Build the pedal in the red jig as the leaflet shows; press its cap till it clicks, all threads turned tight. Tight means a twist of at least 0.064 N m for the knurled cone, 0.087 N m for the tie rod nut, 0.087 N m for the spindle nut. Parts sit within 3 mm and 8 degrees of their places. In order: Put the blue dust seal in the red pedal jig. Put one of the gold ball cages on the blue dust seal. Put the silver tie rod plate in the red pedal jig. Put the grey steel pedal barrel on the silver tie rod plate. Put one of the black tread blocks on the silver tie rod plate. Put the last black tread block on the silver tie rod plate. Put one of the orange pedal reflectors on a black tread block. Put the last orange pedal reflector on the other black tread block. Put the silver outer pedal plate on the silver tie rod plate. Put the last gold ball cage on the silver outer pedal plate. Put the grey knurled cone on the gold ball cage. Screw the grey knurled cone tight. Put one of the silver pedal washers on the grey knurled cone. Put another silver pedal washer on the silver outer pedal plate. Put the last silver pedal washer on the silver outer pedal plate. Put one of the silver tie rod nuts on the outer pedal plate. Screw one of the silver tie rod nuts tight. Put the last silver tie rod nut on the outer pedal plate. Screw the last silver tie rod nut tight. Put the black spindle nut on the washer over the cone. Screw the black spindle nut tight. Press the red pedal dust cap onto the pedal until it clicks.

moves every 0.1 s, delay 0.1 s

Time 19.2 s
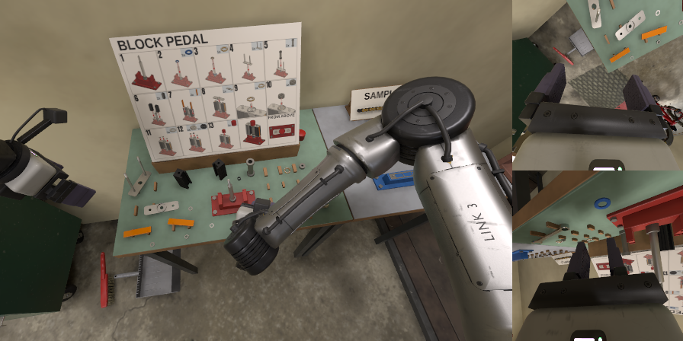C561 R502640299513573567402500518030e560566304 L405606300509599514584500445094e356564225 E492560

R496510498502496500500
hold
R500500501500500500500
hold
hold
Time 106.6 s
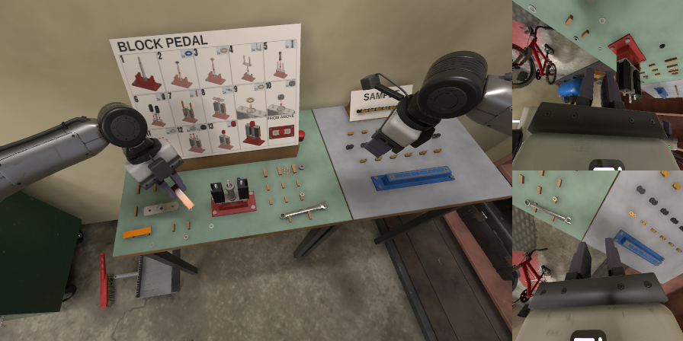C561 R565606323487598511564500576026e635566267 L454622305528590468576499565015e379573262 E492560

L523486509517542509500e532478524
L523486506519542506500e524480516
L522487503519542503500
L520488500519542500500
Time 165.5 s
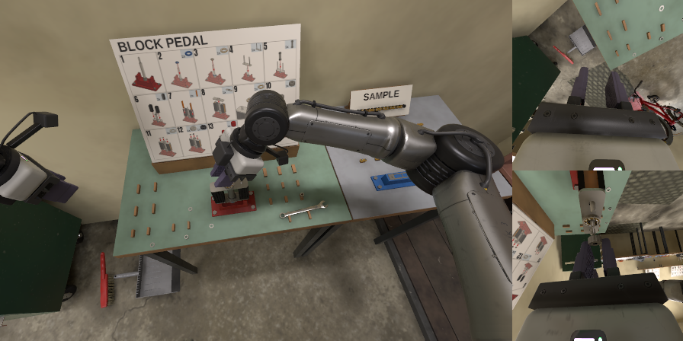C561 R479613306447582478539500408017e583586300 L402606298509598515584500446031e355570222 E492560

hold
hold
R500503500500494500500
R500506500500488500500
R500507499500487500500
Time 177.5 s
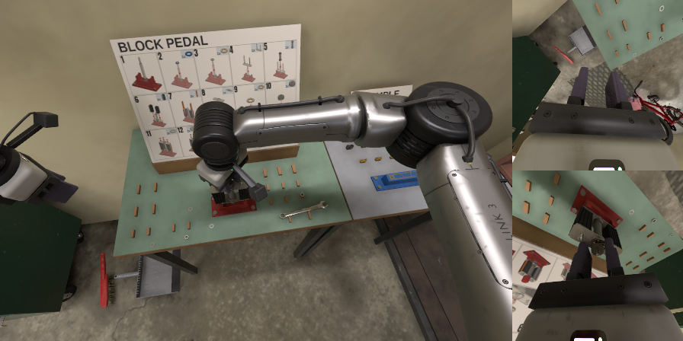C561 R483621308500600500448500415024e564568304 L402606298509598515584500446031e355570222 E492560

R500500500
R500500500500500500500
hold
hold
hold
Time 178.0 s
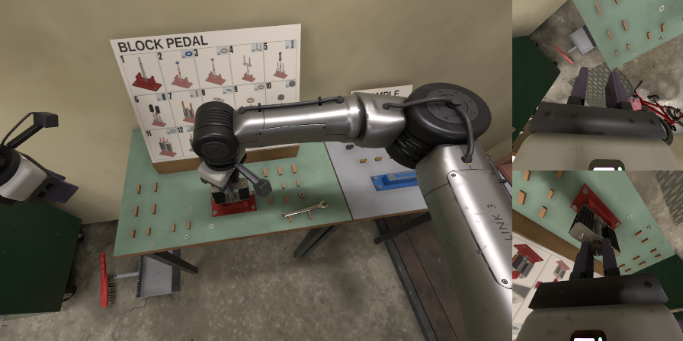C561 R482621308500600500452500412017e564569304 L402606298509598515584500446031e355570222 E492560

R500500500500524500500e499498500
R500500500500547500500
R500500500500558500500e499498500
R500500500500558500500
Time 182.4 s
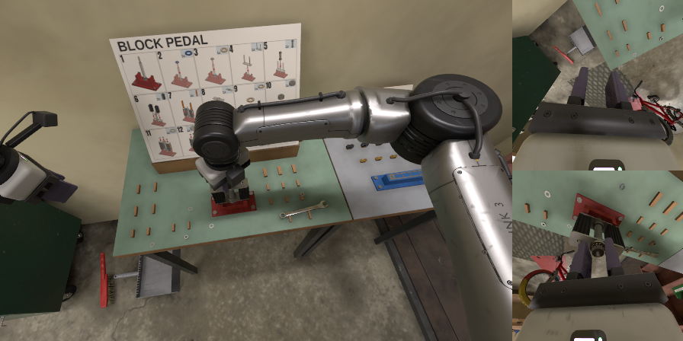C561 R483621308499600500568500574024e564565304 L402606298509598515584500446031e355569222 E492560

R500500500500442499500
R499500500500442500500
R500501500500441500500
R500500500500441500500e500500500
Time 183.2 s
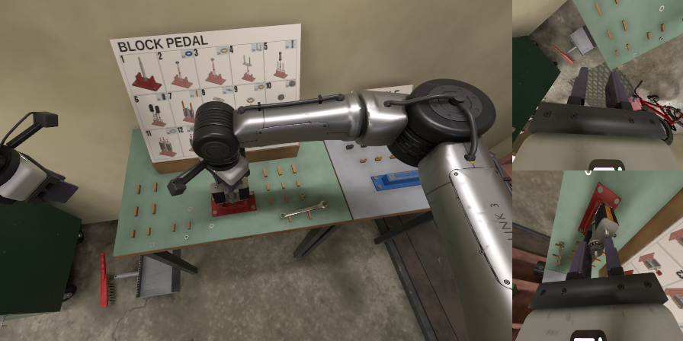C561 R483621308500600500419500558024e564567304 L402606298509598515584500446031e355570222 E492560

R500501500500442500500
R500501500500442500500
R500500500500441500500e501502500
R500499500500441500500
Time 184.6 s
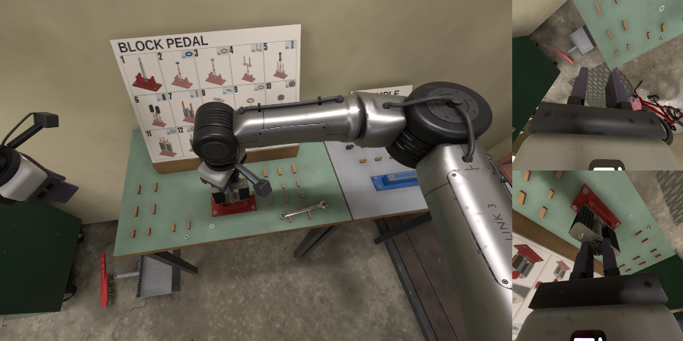C561 R483621308500600500452500412017e564568304 L402606298509598515584500446031e355570222 E492560

R500500500500547500500
R500500500500558500500e499499500
R500500500500558500500
R500500499500558500500e500498500
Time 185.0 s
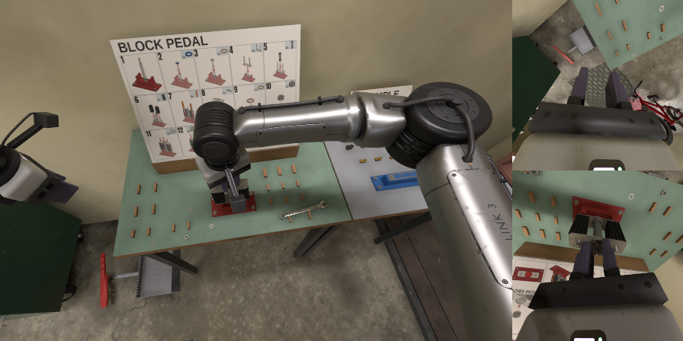C561 R483621308500600500409500459017e564568304 L402606298509598515584500446031e355570222 E492560

R499500499500559500500
R499500499500559500500e498497500
R498500499500558501500
R498500499500558501500e498498500
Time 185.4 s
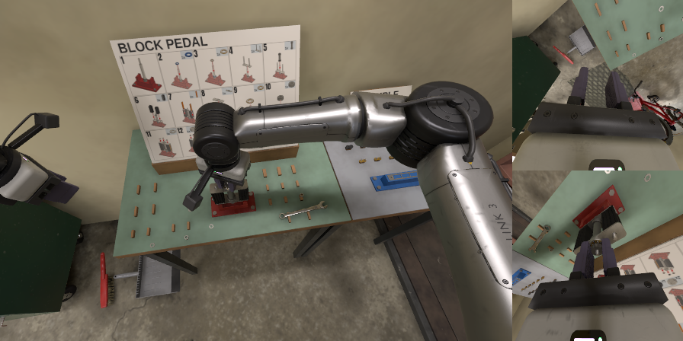C561 R483622308500600500409500541017e564568304 L402607298509598515584500446031e354570222 E492560

R498500499500559500500
R498501500500559500500e498498500
R497501500500559501500
R497501500500559501500e498498500
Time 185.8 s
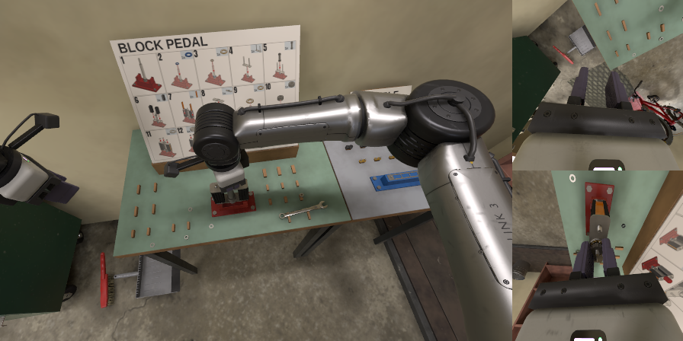C561 R483622308501600500470500595017e564567304 L402607298509598515584500446031e354570222 E492560

R497501501500559501500
R497501501500558501500e498498500
R497501501501558501500
R497501502501559501500e498498500
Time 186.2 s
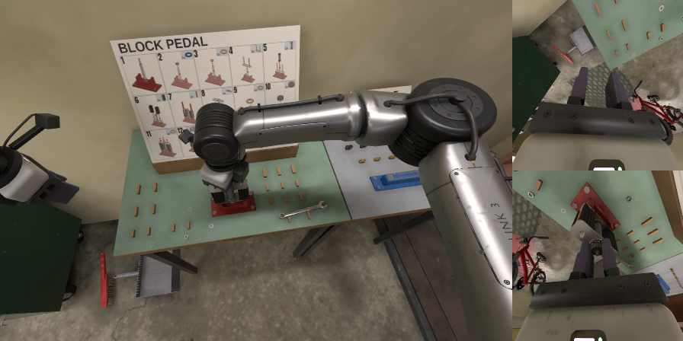C561 R483622308501600500551500586017e564567304 L402607297509598515584500446031e354570222 E492560

R497501502500559501500
R497501502500559501500e498498500
R498501503501559501500
R498501503501558501500e500495499
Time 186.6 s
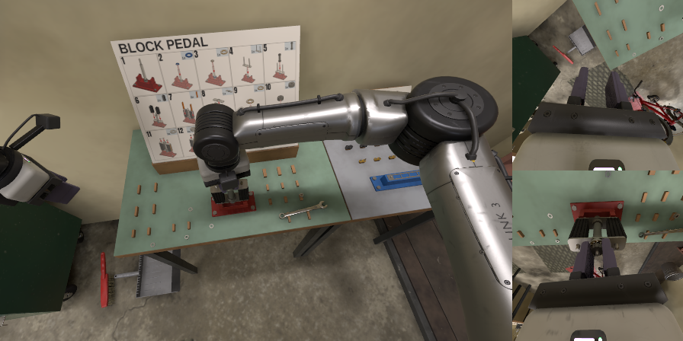C561 R483622308500600500598500519017e563566304 L402608297509598515584500446031e354570222 E492560

R498501503501559500500
R499500503500559500500
R499501503501559501500
R499500502501559500500e500496500
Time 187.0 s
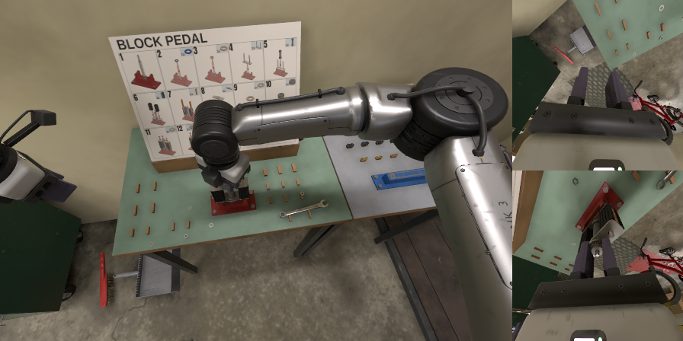C561 R483620308500600499579499439017e563562304 L402605297509598515584500446031e355569222 E492560

R500500502501555500507
R500500502500535500500
hold
R500500502501502500500
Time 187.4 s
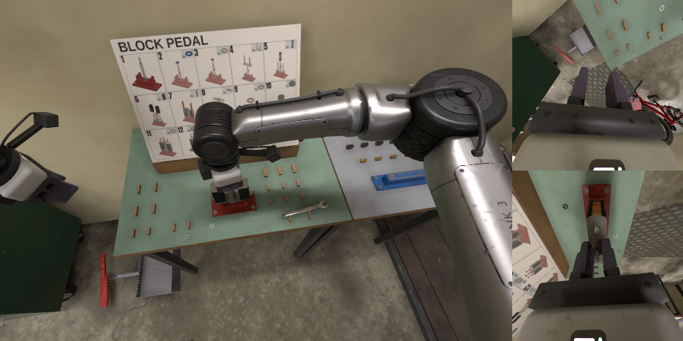C561 R483621308500600499528499404018e563563304 L402606297509598515584500446031e355569222 E492560

R500500501
hold
R500500499500496500500
R500500500500477500500
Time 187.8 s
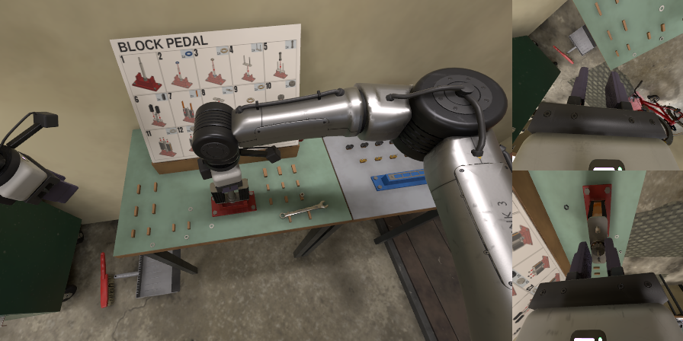C561 R483621308500600500528500404024e563563304 L402606298509598515584500446031e355570222 E492560

R500499500500455500500e500500500
R500499500500444500500
R500500500500441500500
R500501500500441500500
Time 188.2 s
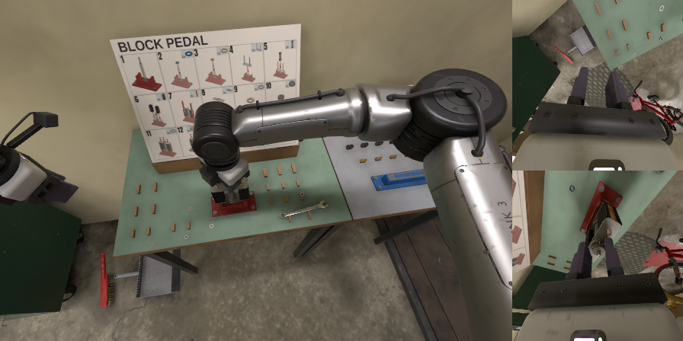C561 R483621308500600500579500439024e563563304 L402606298509598515584500446031e355570222 E492560

R500501500500441500500e501501500
R500500500500442499500
R500499500500442499500
R500500500500441500500
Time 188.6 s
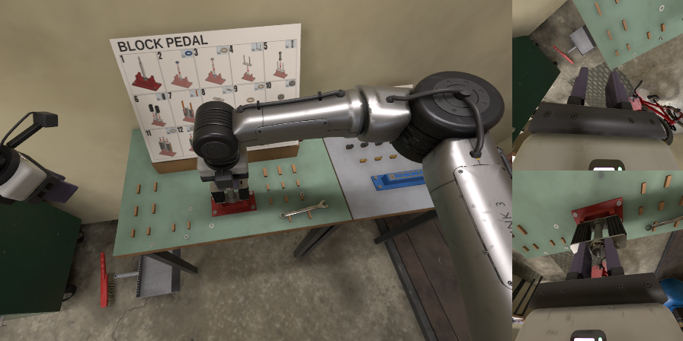C561 R483621308500600500598500519024e563564304 L402606297509598515584500446031e355569222 E492560

R500500500500441500500e502501500
R500500500500442500500
R500500500500442500500
R500501500500441500500e501501500
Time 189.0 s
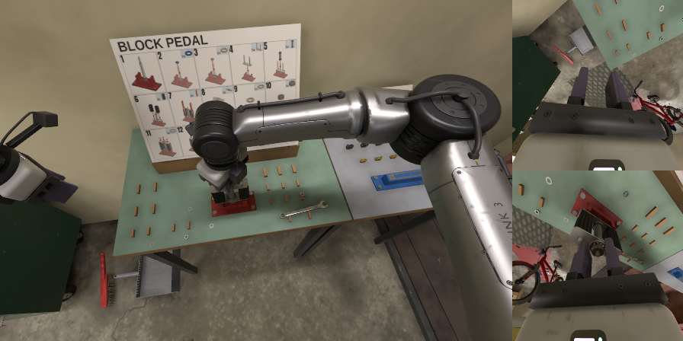C561 R483621308500600500551500586024e564565304 L402606298509598515584500446031e355569222 E492560

R500500500500441500500
R500500500501441500500
R500500500501442500500
R500500500500442499500e500500500
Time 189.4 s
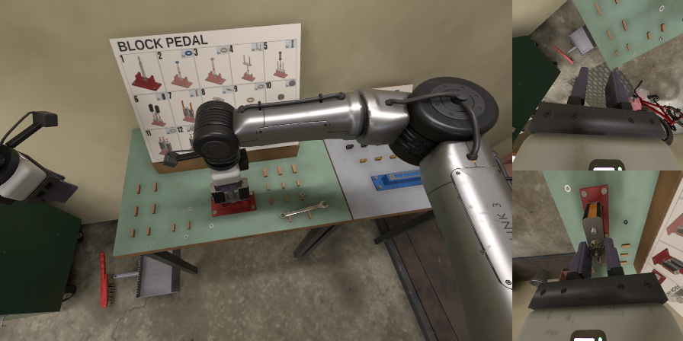C561 R483621308499600500469499595024e564566304 L402606298509598515584500446031e355569222 E492560

R500500500500441499500
R500500500500441500500
R500500500500441500500e501500500
R500501500500442500500
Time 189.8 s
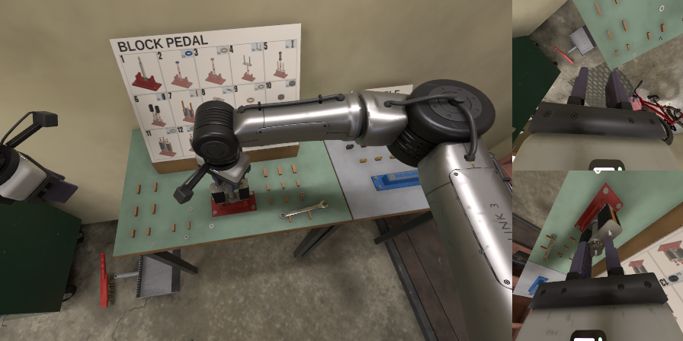C561 R483621308500600500408500540024e564567304 L402606298509598515584500446031e355569222 E492560

R500500500500441500500
R500500500500441500500
R500500500500441500500e499499500
R500500500500442500500
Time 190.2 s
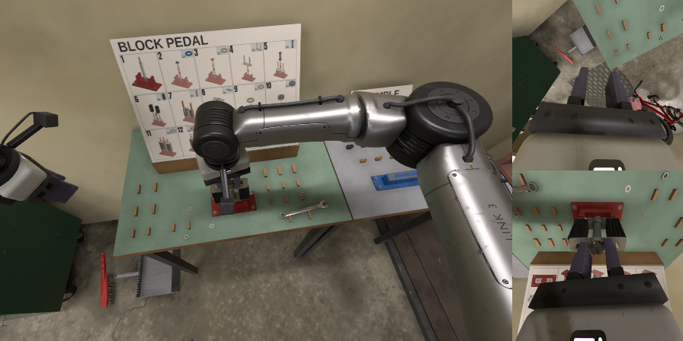C561 R483621308500600500409500458024e564568304 L402606298509598515584500446031e355569222 E492560

R500500500500446500490
R500500500500465500500
R500501499500486500500
hold
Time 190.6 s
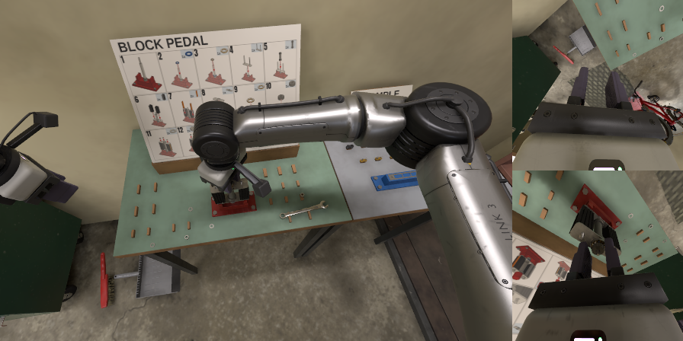C561 R483621308500600500451500413024e564568304 L402606298509598515584500446031e355570222 E492560

R500500500
hold
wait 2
R500500500500523500500
R500500500500547500500e499498500
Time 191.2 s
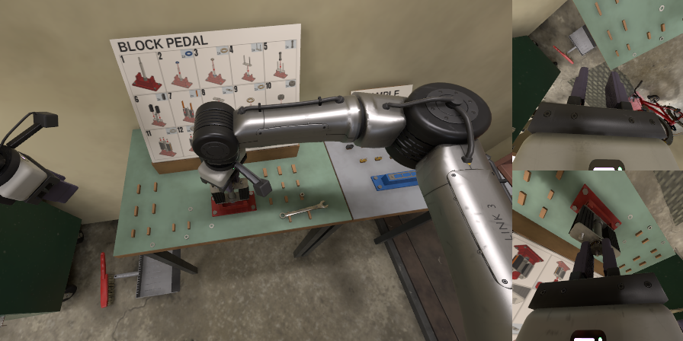C561 R483621308500600500452500412017e564569304 L402606298509598515584500446031e355569222 E492560

R500500500500558500500
R500500500500558500500
R499500500500559500500e499498500
R499500500500559500500
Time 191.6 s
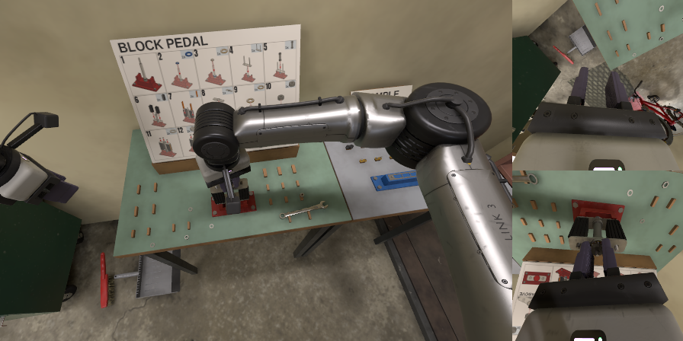C561 R483621308500600500405500468017e564569304 L402606298509598515584500446031e355570222 E492560

R499500500500559500500e499497500
R499500500500558501500
R498500500500558501500e499497500
R498500500500558500500
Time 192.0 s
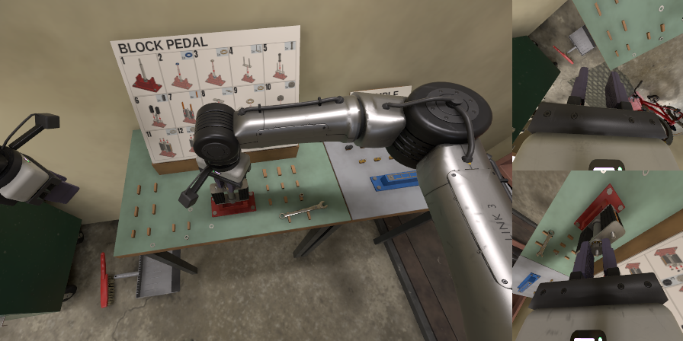C561 R483622308500600500413500550017e564568304 L402607298509598515584500446031e355570222 E492560

R498500500500559500500
R498500500500559500500e498498500
R497500500500559501500
R497500501500559501500
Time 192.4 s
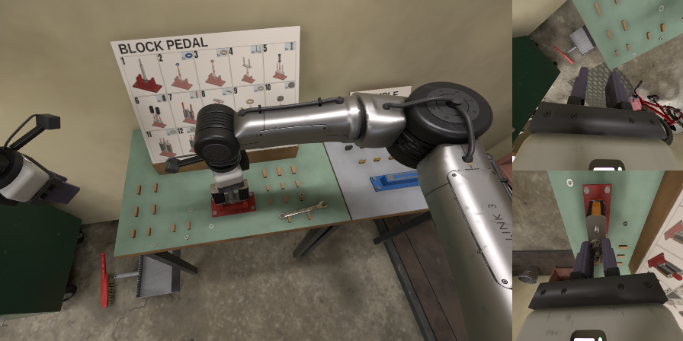C561 R483623308500600500480500598017e564568304 L402608297509598515584500446031e354570222 E492560

R497500501500559501500e499497499
R497500501500559500500
R497500502501558500500
R497500502501558500500
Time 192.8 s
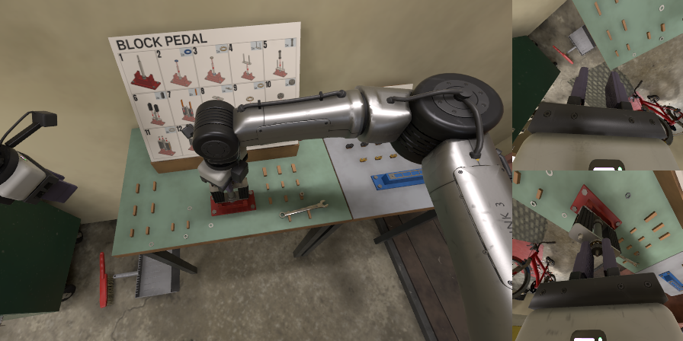C561 R483620308500600499560500580017e564564304 L402605297509599514584500446031e354569222 E492560

R498500502501559501500e501495500
R498500502501559501500
R498500502501559501500
R498500502500558501500
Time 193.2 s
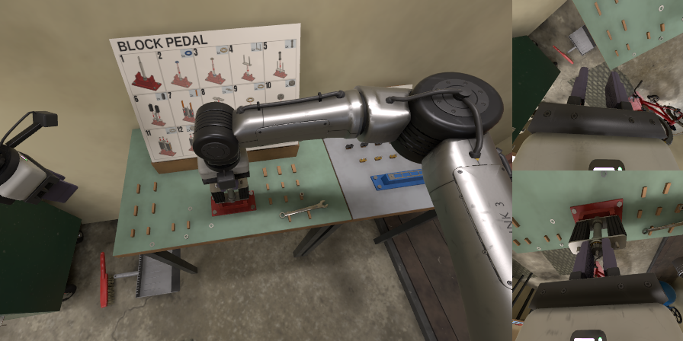C561 R483622308500600500600500508017e563564304 L402606298509598515584500446031e355569222 E492560

R499500502500558501500e498497500
R499500502500559500500
R499500502501559500500
R499500502501555500507e500495499
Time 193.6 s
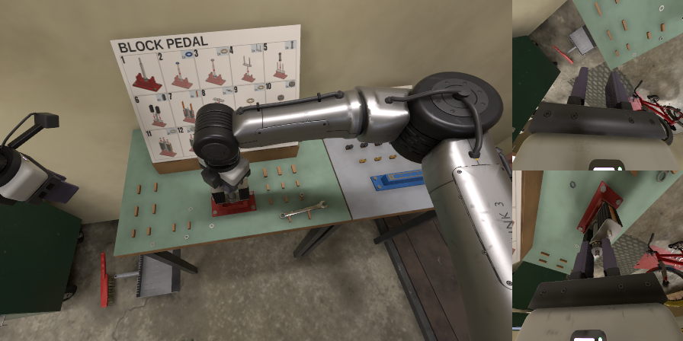C561 R483622308500600500572500431017e563564304 L402607298509598515584500446031e355570222 E492560

R499500502501535500500
R500500502500514500500
hold
hold
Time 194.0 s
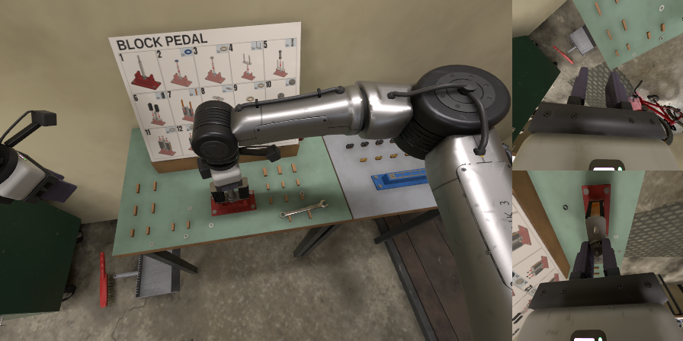C561 R483621308500600500528500404019e563561304 L402605297509598515584500446031e355569222 E492560

hold
R500500499500495500500
R500499499500476500500
R500499500500455500500
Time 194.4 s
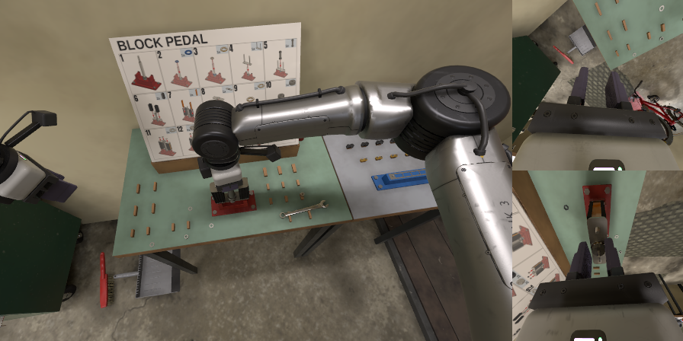C561 R483621308500600500530500405024e563562304 L402605298509598515584500446031e355569222 E492560

R500499500500443500500e502501500
R500500500500441500500
R500500500501441500500
R500501500500440500500e499504501
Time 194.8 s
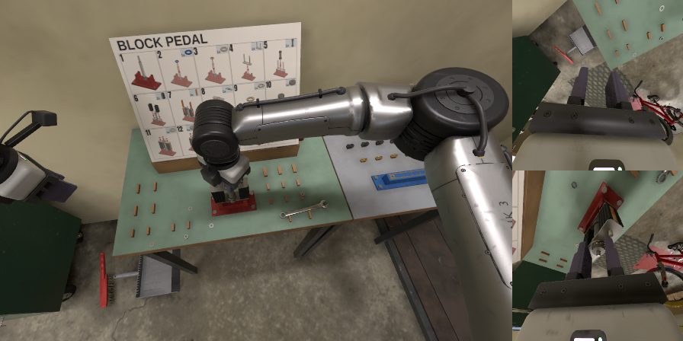C561 R483620308500600500586500448024e563563304 L402605298509598515584500446031e355569222 E492560

R500501500500440500500
R499500500500440500500
R500501500500440500500e499503500
R500499500500441500500
